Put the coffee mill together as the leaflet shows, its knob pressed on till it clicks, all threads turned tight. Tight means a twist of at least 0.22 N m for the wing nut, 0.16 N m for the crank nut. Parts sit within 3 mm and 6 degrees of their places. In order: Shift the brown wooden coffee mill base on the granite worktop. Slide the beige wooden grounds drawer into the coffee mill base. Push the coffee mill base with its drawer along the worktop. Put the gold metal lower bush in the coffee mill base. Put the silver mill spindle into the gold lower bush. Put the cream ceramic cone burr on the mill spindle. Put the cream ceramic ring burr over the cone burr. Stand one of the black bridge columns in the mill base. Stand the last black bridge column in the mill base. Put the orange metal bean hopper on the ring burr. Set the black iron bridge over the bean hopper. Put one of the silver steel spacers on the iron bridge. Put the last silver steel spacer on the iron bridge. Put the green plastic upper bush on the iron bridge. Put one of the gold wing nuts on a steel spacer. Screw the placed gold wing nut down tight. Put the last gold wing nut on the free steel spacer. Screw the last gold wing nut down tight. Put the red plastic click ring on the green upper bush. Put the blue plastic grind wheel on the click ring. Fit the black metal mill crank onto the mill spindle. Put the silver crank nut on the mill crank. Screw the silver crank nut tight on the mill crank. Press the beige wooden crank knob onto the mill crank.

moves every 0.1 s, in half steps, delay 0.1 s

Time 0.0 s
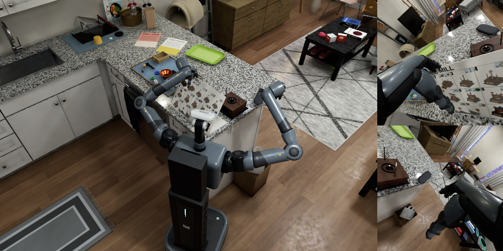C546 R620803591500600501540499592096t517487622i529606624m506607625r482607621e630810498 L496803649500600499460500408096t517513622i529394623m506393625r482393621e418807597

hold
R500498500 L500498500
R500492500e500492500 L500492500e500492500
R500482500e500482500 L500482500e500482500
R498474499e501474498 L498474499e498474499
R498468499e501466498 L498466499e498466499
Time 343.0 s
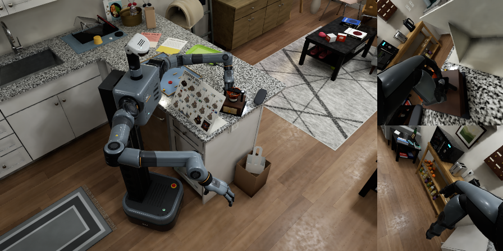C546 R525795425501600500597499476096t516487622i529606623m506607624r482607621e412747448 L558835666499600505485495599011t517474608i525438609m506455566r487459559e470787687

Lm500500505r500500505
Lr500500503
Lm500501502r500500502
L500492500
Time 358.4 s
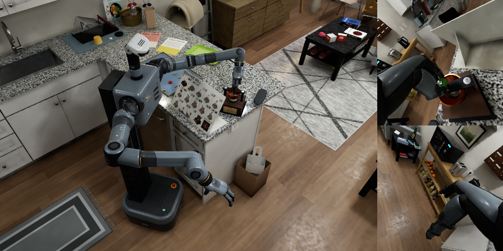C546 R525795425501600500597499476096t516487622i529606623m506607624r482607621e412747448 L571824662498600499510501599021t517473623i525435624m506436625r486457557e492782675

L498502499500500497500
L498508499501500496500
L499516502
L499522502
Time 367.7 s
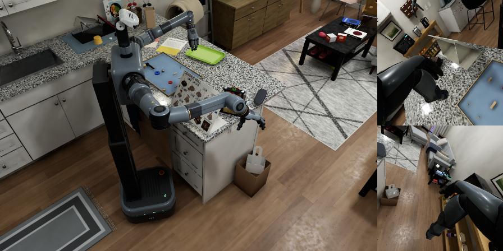C546 R570774515501600501597499526096t516487622i529606623m506607624r482607621e460725481 L496795745500600500462500592040t516481623i526425624m506425625r487460567e419759720

L447514521499468502500t501498500i500501500m500502500r500499500
L431528524497458500500t501492499i500504500m500504499r500500498
L413536525498454499500t500503501i500500501m500499501r500500501
R493496497 L400540525500454500500m500499500
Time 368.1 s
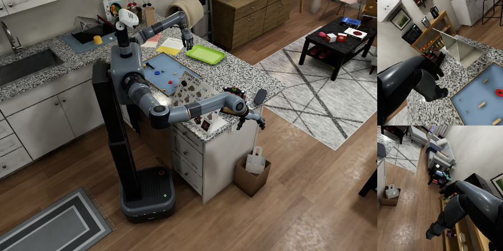C546 R571775515500600501597500526096t516487622i529606623m506607624r482607621e460726481 L485798749500600500441500581032t517476623i526427624m506428624r487459566e401761721

L399544526500454500500i500499500
L405550526500456500500
L411554528500458500500
L412554529499460502500
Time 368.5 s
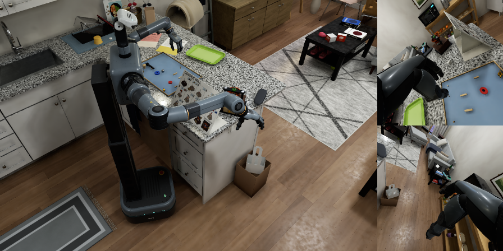C546 R569774515501600501597499526096t516487622i529606623m506607624r482607621e460725481 L463808754501600500416501555035t517479624i526427625m506427624r487460567e377766715

L411554528499462502500
L407554525500462500500
L407554525500460500500
L409556527500460500500
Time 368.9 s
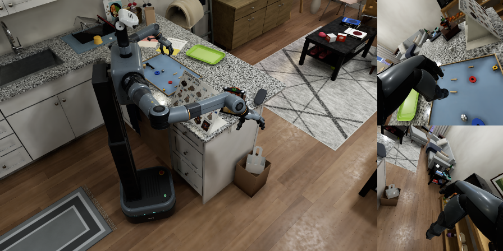C546 R570775515500600501597499526096t516487622i529606623m506607624r482607621e460725481 L443820761501600500404501527036t517479624i526427625m506427624r487460567e362772704

L410558525502462501500e457510455
L413558525502462501500
L415558526500460500500
L413558525500460500500
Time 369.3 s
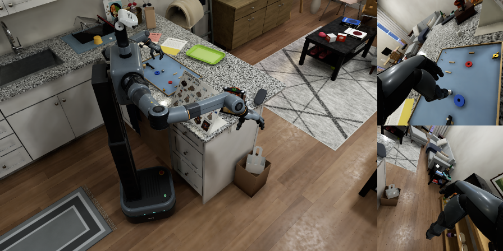C546 R570775515501600501597499526096t516487622i529606623m506607624r482607621e460726481 L423832766501600500400501497036t517479624i526427625m506427624r487460567e353775694

L413560525500460500500
L413562525500458500500
L416562525499456502500
L423562522500458503500
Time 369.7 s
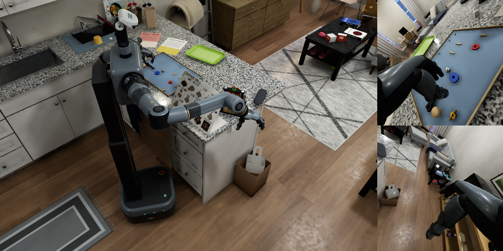C546 R570775515501600501597499526096t516487622i529606623m506607624r482607621e460726481 L404845772502600500406501466036t517479624i526427625m506427624r487460567e350779686

L438556519502462501500
L453546514502468501500
L470536509502478501500
L485526506502490501500
